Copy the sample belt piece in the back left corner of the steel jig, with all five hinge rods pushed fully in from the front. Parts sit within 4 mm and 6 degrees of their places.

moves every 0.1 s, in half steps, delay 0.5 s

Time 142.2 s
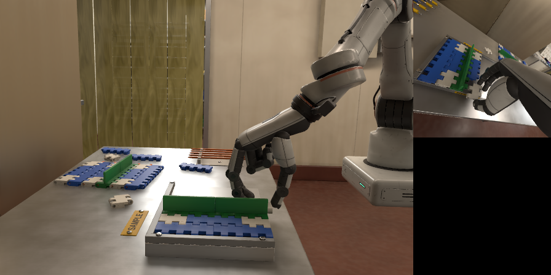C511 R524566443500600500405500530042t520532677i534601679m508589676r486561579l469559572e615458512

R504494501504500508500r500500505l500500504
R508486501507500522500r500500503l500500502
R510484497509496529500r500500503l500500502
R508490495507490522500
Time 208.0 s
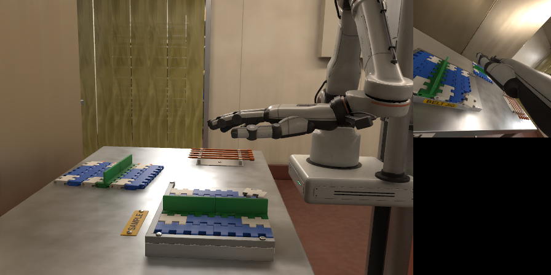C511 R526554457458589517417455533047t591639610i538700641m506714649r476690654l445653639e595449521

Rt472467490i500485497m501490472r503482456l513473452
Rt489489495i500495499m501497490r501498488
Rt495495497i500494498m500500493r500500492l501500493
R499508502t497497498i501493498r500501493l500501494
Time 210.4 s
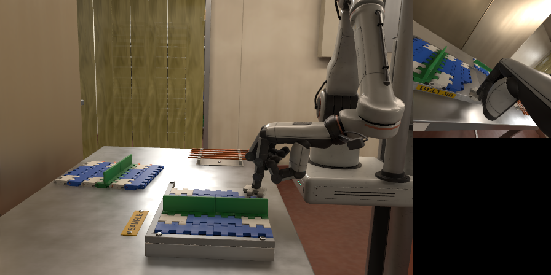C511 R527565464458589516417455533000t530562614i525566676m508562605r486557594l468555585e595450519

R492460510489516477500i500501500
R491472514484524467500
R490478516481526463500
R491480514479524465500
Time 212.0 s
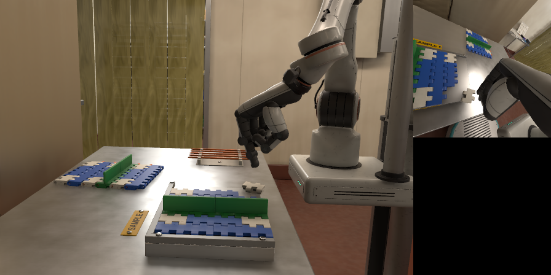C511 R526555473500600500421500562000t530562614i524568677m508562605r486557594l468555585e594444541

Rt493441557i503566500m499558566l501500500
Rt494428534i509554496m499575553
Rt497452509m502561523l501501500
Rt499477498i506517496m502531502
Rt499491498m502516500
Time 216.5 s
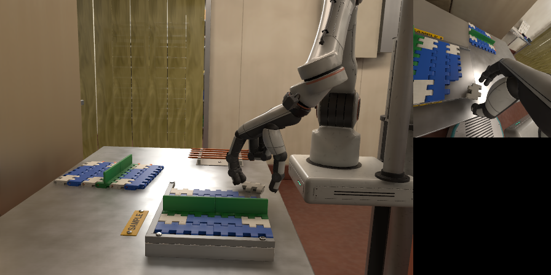C511 R527567473500600500421500562072t521520676i533613678m509613677r486557594l470556585e592445535

Rt500512500i500488500m500489500
Rt500510500i500488500m500489500
Rt500509500i500489500m500489500
Rt500498500i501500500m500498500
Rt501503499i500499499r500500499l500500499
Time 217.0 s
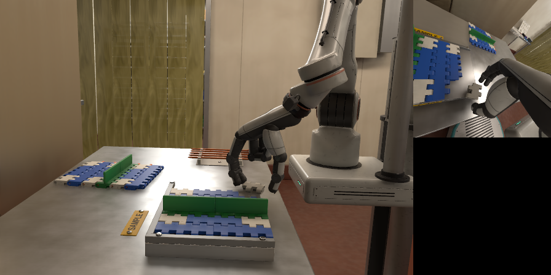C511 R527567473500600500421500561065t521524677i533610678m509610677r486557594l470556585e592445535

Rt502510497i499496498m500501499r500500496l500500496
Rt502514497i499494498m500497498l501500496
Ri499493499r500500496l501501496
R500486500500498500500t501511498i499489498m500496499r500500496l501501496
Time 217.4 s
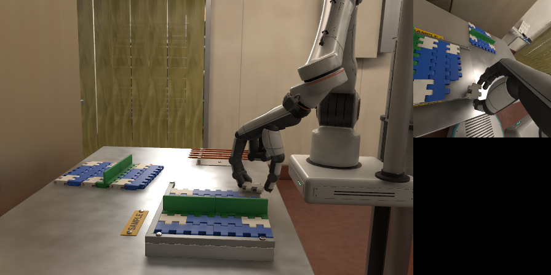C511 R527567473500600500421500561043t521533677i534599679m509595678r486557594l470556585e592445535

R499466496500494500500r500500496
R497454484500486500500i498488498r500501496l500501497
R496454471500474500500t502511498i498488498m500498500r500501496l500501497
R493468461500466500500r500501496l500501497
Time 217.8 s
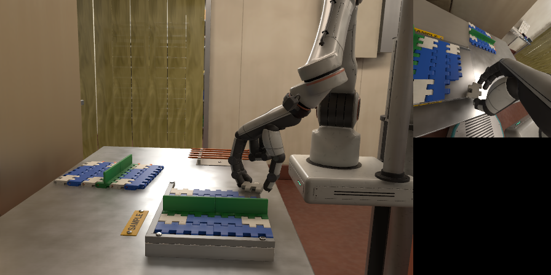C511 R527567473500600500421500561041t521536676i534601678m509595676r486557590l470556581e592445535

R495490462500464500500
R496508469498470499500t503512498i499488498r499501497l500501497
R499520480498482499500
R498518493498492499500
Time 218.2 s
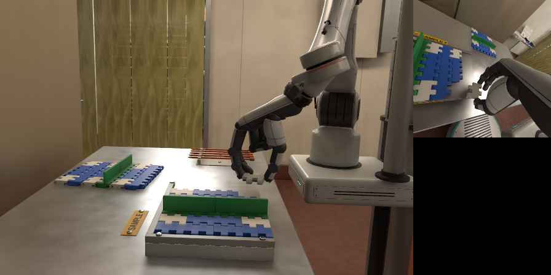C511 R526561472500600500418500557039t521536676i534601678m509592676r486557586l470557577e593444538

R498508499r500502499l500501499
R499500502497500501500
hold
R501500503
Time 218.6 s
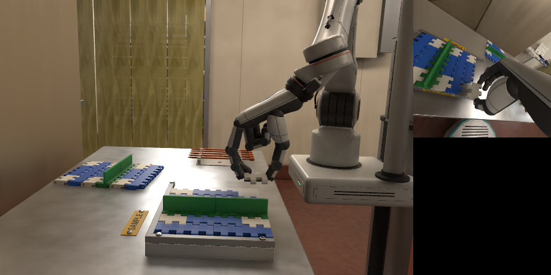C511 R525559463500600501406500533038t521536676i534600679m509591676r486558581l469559573e594444539

R504506501500504500500
R509514503499510502500
R509520503499512502500
R506522502
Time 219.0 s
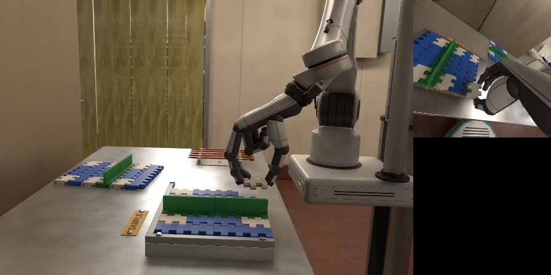C511 R525561462500600500405500531038t521536676i535601679m509591676r486560579l469560572e593444538

R500518500
hold
Rt504512498i498487497r499501500
hold
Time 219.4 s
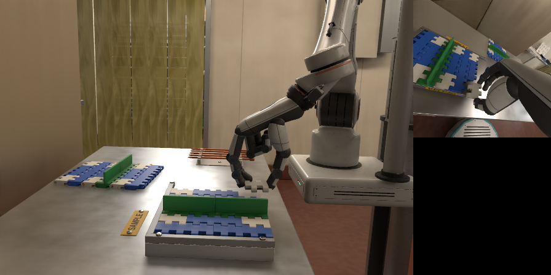C511 R526563462499600500407500536038t521536676i535601679m509591676r486560579l469560572e593444537

Rt503511498i498488497
Rt501506499i499494499
Rt499500500i500501500r501500500
Rt499499500m500501500
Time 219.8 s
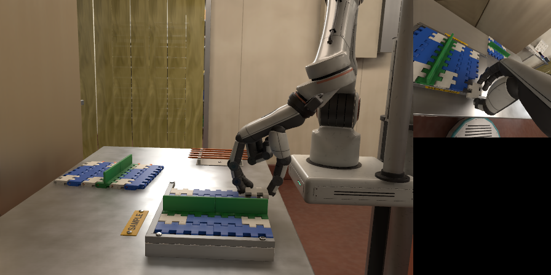C511 R526566462499600500407500537038t521536676i535601679m509591675r486560579l469560572e592445534

Rt499499500i500502500m500502500
Rt500498500i500502500m500503500
Rt500497500i500503500m500504500
Rt500495500i500503500m500509501r499498506l500499502
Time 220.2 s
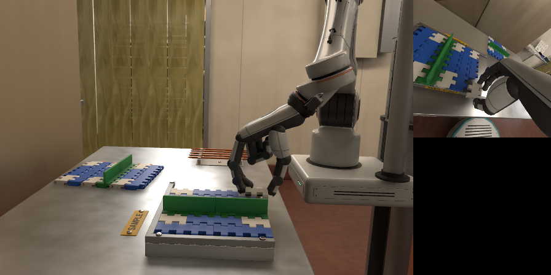C511 R526566462499600500407500537039t522535676i534601679m509591676r485561579l469560572e592445534

Ri499501500m500509502r499498505l501497507
Rm500507502r500496506l501498505
Ri500499499r500499507l501498508
R504494501505500508500r500499506
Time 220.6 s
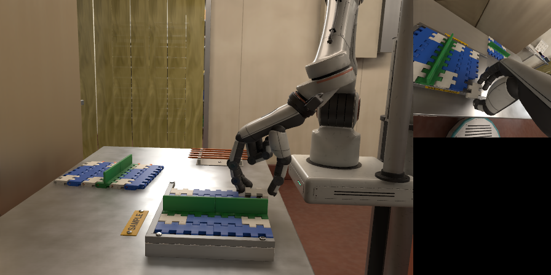C511 R526566462499600500407500537044t521533677i534604679m509593676r486561580l469560572e592445534

R506488500511500523500m500501500r500501505l501499505
R508486496509494527500r500500503
R506492496507486522500r500500503l501500502
R502496494505482515500l500500501
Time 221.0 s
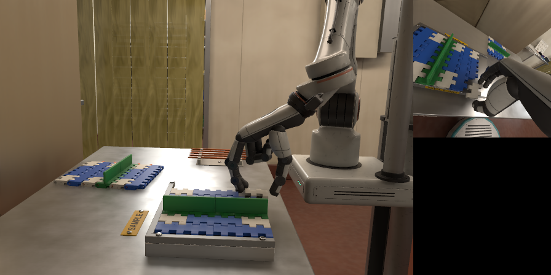C511 R526566462499600500407500537054t521529677i534605679m509603678r486557586l469557578e592445534

R500496494502480511500r500500501
R499498496501480509500
R498498495501478504500
R496498494501476503500
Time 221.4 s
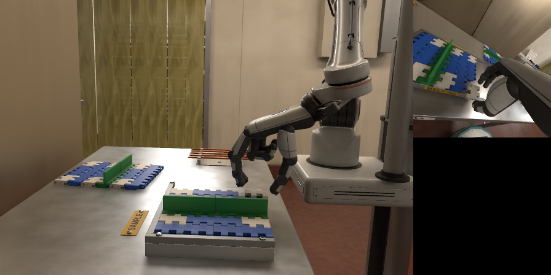C511 R526564461484599505407484534054t521529677i534605678m509604678r486557593l470556584e593445532

R495498496499476502500
R491498497499482502500
R481498500
R478498501
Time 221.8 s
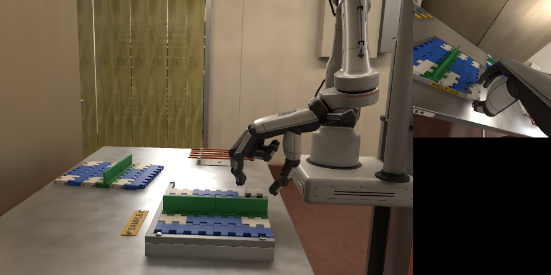C511 R526564460476597505405475519054t521529677i534605678m509604678r486557594l470556584e595445533

R485498501
hold
R499500502
R510500508
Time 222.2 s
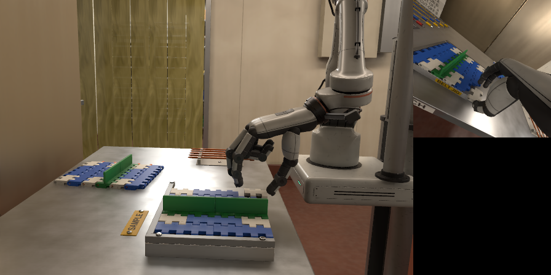C511 R524563458474597501403474504054t521529677i534605678m509604678r486557594l470556584e595444538

R526498516
R532496529499500496500
R530496541498500489500
R525498547498500482500
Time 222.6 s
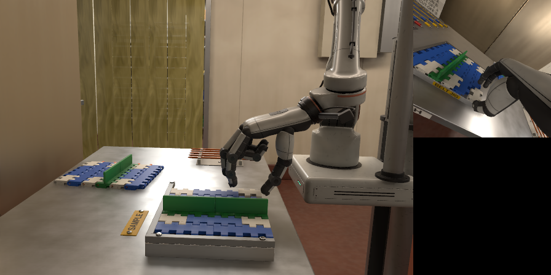C511 R521563458474597501403474504054t521529677i534605678m509604678r486557594l470556584e595444537

R525502549500500481500
R519508535500500477500
R514514514501502468500
R505510493499500472500
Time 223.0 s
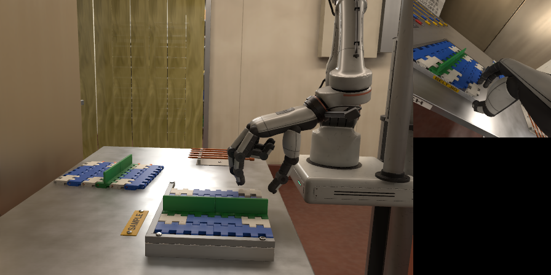C511 R527563462476597501403476504054t521529677i534605678m509604678r486557594l470556584e596443541

R497502480499500485500
R493496478500500494500
R493496478499500496500
R493498483
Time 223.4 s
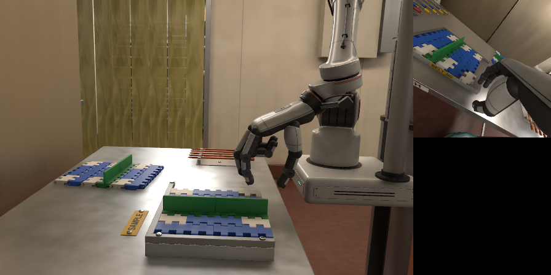C511 R532565471492600500400492504054t521529677i534605678m509604678r486557594l470556584e600443552

R495498490
R498498499500500500500
R501498509i500500501
R500500513
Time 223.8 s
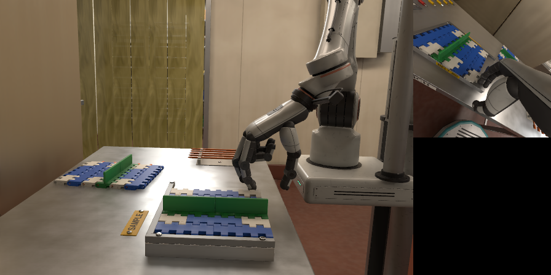C511 R532566466504600500400504504054t521529677i534605678m509604678r486557594l470556584e598443549

hold
hold
R501496504i500498499
R494484523500506500500t500506500i500492499m500494500
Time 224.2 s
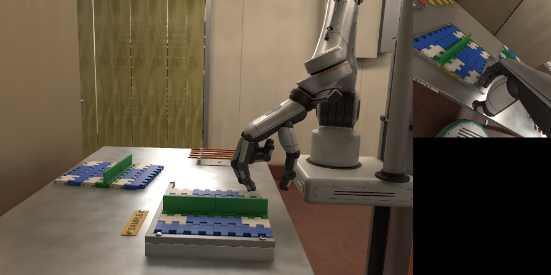C511 R532565464505600500400505505054t521529677i534604678m509604678r486557594l470556584e597443547

R486470546499512502500t500512500i500487500m500489500
R475464576499520504500t500512500m500488500
R466468600501526504500t500511500i500489500m500488500
R459472613502530505500t500510500i500494500m500489500
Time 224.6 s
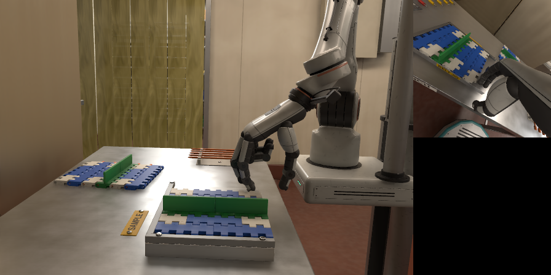C511 R532566466504600500400504504054t521529677i534604678m509604678r486557594l470556584e598443548

R458474617504532506500t500509500i500494500m500495500
R459478619504534506500t500503500i500496500m500496500
R459480619505534508500i500499500m500499500
R460480617508532507500t500503499i500497499m500496499r500500498l501500499
